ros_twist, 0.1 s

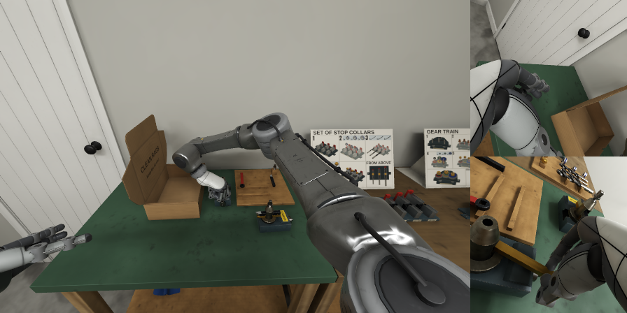R 628 -315 54, 4 -3 -100, -75 -66 -1, 0, tips 18 42 122, 19 64 123, 7 49 68, -11 46 60. L 519 91 257, 43 -86 -29, -77 -51 37, 104, tips 9 10 133, 25 -112 135, 6 -113 135, -11 -113 131. Base. Camera 131 -52 571, 72 -50 -49, -57 -82 0

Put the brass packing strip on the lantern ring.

right_twist: {linear: {x: 0.016, y: 0.011, z: 0.001}, angular: {x: 0.00, y: 0.00, z: 0.00}}
right_gripper: {position: 0.000}
right_thumb: {thumb_x: 0.000, thumb_y: 0.000, thumb_z: 0.000}
right_index: {index_x: 0.000, index_y: 0.000, index_z: 0.000}
right_middle: {middle_x: 0.000, middle_y: 0.000, middle_z: 0.000}
right_ring: {ring_x: 0.000, ring_y: 0.000, ring_z: 0.000}
left_twist: {linear: {x: 0.000, y: 0.000, z: 0.000}, angular: {x: 0.00, y: 0.00, z: 0.00}}
left_gripper: {position: 0.104}
left_thumb: {thumb_x: 0.000, thumb_y: 0.000, thumb_z: 0.000}
left_index: {index_x: 0.000, index_y: 0.000, index_z: 0.000}
left_middle: {middle_x: 0.000, middle_y: 0.000, middle_z: 0.000}
left_ring: {ring_x: 0.000, ring_y: 0.000, ring_z: 0.000}
cmd_vel: {linear: {x: 0.000, y: 0.000}, angular: {z: 0.00}}
